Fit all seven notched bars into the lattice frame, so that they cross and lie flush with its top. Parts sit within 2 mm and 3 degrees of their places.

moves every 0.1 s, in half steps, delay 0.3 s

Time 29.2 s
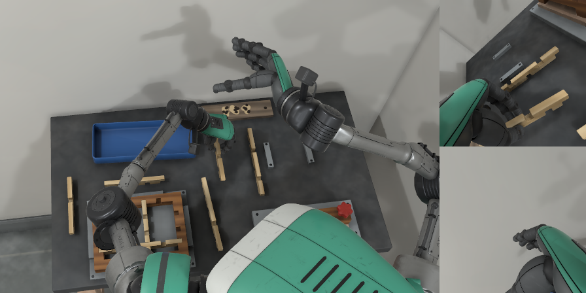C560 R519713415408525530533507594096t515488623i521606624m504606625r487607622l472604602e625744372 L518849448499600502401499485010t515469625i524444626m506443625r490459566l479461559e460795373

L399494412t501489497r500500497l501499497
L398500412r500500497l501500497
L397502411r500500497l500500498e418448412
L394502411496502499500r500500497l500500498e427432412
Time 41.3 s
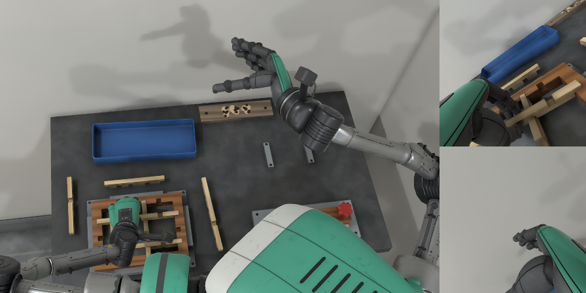C560 R518713415408525530533507594096t515488623i521606624m504606625r487607622l472604602e625744372 L465855398501597523515522404008t515466624i523443625m506443625r490458556l478459551e413762324

L497504506482502499500
hold
L499500501
hold
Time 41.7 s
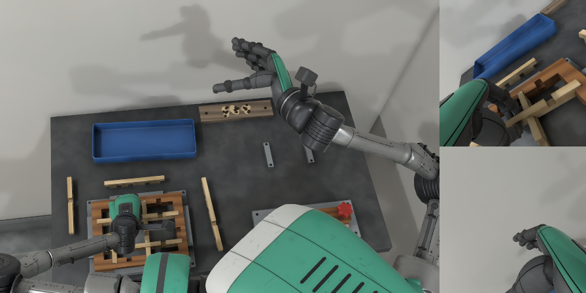C560 R518713415408525530533507594096t515488623i521606624m504606625r487607622l472604602e625744372 L465856398502599510515509402008t514466623i523443625m507443625r490457556l478459551e414762324

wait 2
L500502500t500495499i500504499
Lt500498500i500501500m500501500
L499498499t500501500i500499500m500499500
L499486499i500498500m500498500
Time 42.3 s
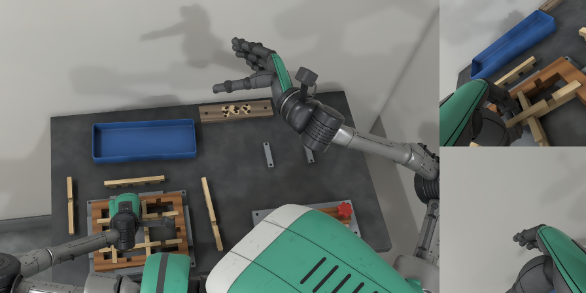C560 R518713415408525530533507594096t515488623i521606624m504606625r487607622l472604602e625744372 L465857399502600506515506401008t515466623i523443625m507443625r490457556l478459551e414763325

L497460500t500502500i500498500m500498500
L493438502500492500500t500502500i500497500m500497500
L466436506497464500500t500506500i500492500m500492500r500502502l500501502
L438448512496436501500t500506500i500492500m500492500r500503504l500501503
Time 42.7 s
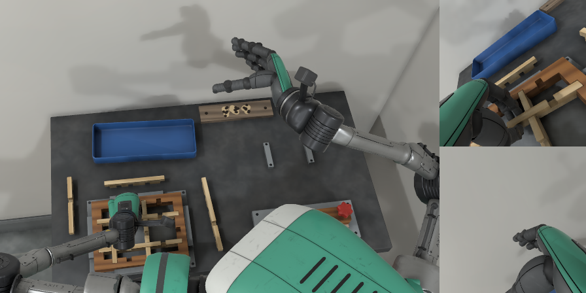C560 R518713415408525530533507594096t515488623i521606624m504606625r487607622l472604602e625744372 L464855398502600506515506401011t515468624i524442625m507441625r490457556l478459551e413762324

L421468515494420500500t500504500i500494500r500502506l501502506
L418486515494414500500l501500504
L417498517494412500500i500499500l500500502
L415502515496412501500r500500502l500500502
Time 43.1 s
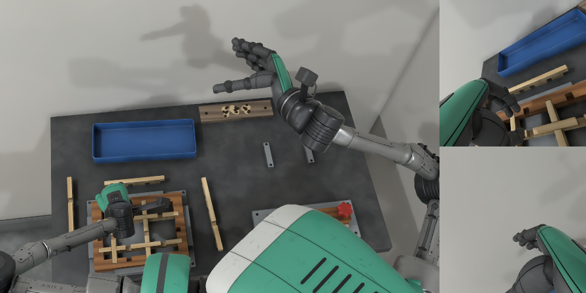C560 R518713415408525530533507594096t515488623i521606624m504606625r487607622l472604602e625744372 L458844400501600506538505407023t515473624i524435625m507434625r490459558l478459552e413754323

L415502515496412501500r500500502
L415506515496412499500r500500502
L418518515496414499500r500500502l501500501
L425532514496422499500r500500502l501500501e516554535
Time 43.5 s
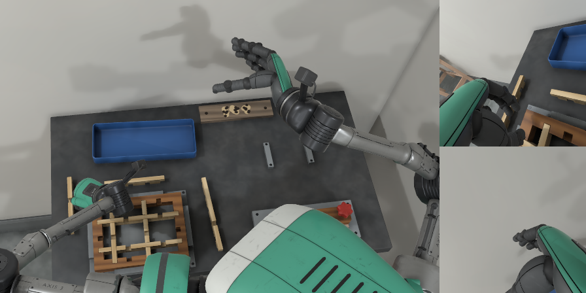C560 R518713415408525530533507594096t515488623i521606624m504606625r487607622l472604602e625744372 L439842402499600503588502452027t514474624i524432625m507432625r490460563l478460557e414761325

L449548509497446500500
L475552506499472501500l500500501
L492538500499490501500
hold
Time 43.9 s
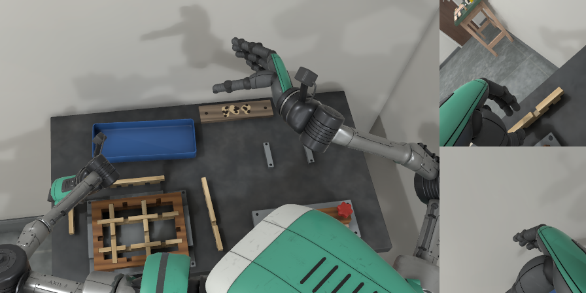C560 R518713415408525530533507594096t515488623i521606624m504606625r487607622l472604602e625744372 L423847405501600500600499507027t514474624i524432625m507432625r490460566l479460559e416772331

hold
L500500500
L500502500t501499501i500503500m500503500
L503512497501498501500t501496501i500505500m500505500
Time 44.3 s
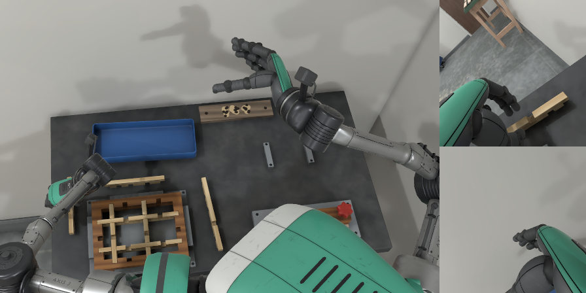C560 R518713415408525530533507594096t515488623i521606624m504606625r487607622l472604602e625744372 L421853405500600500599500515027t514474624i524432625m507432625r490460566l479461559e418777334

L504524496i500505500m500505500
L504528496t500494500i500505500m500505500
L501522499t500494500i500505500m500505500
L499512499t500494500i500505500m500505500
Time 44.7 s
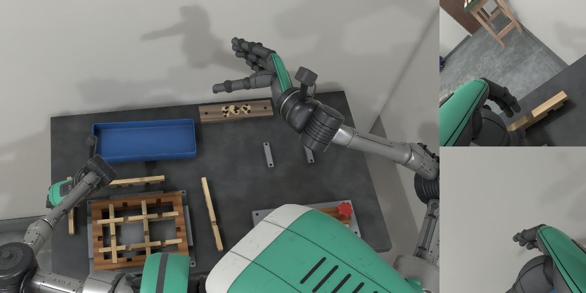C560 R518713415408525530533507594096t515488623i521606624m504606625r487607622l472604602e625744372 L421854405500600500599500515023t515473625i524435625m507435625r490460566l479460559e418777334

Lt500494500i500505500m500505500
Lt500499500
L501496499t500494498i499502499m499502499
L500478500t500490496i499504498m499503497r500500497l500500498
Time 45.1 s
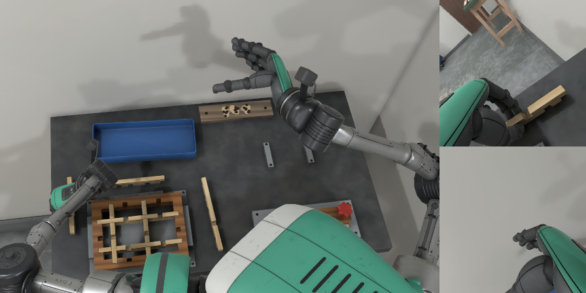C560 R518713415408525530533507594096t515488623i521606624m504606625r487607622l472604602e625744372 L421858405500600500599500516010t515466625i524441626m507442626r490460566l479460559e419780335

L501454504500504500500t501489496i499503498l501500497
L505432521500526500500t501489497i499505498m500505498r500500497
L512428537500550500500t501490498r500500497l501499498
L520444551501568501500t501491498l501500498
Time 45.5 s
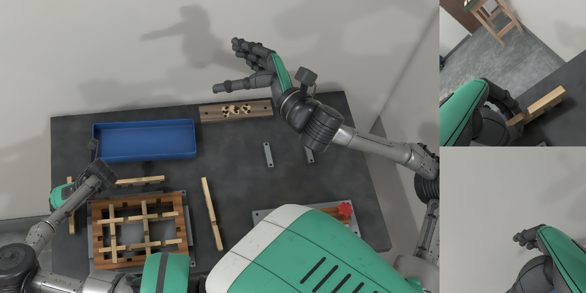C560 R518713415408525530533507594096t515488623i521606624m504606625r487607622l472604602e625744372 L421856405500600500599500515008t515465624i524442625m506442625r490460564l478460558e418779334

L532468556503576500500r500500497l500500498
L542486555501580499500
L550494549501582499500r500499497l500500498
L560498542501582499500
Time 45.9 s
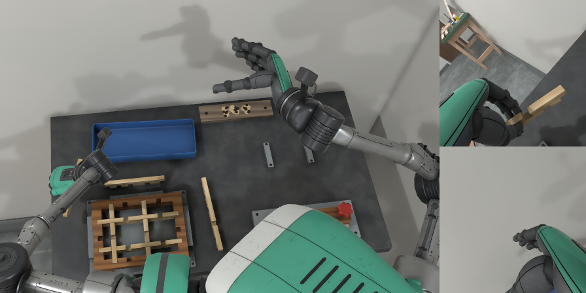C560 R518713415408525530533507594096t515488623i521606624m504606625r487607622l472604602e625744372 L425843413499600500598501479008t515465625i524442625m506442625r490460561l479460555e416772332

L567500535503582500500r500499497l500499498
L572500526503580500500
L577500516501580499500
L579500505500582497500r500499499l500499499
